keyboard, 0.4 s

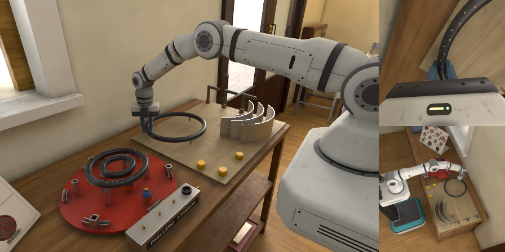R -183 491 922, 0 100 1, 100 0 2, 20. Base. Camera 535, 0 46 89, 100 0 0

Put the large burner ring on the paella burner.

> a2 r45 s7 q1 x20
